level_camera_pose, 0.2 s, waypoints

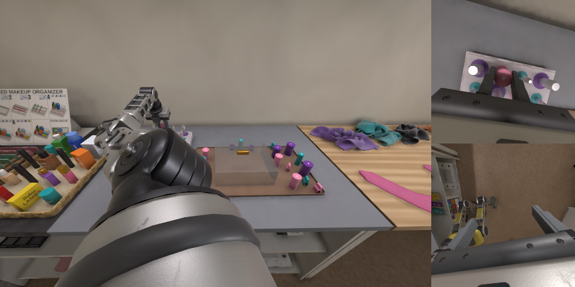R 361 50 -401, 0 100 0, 32 0 -95, 110. L -285 378 692, -1 92 38, 100 0 1, 31. Base. Head 71 36. Camera 1274, 0 58 81, 100 0 0
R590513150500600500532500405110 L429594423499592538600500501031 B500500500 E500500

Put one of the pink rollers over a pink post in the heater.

L429595423499593538600500501039 E499500
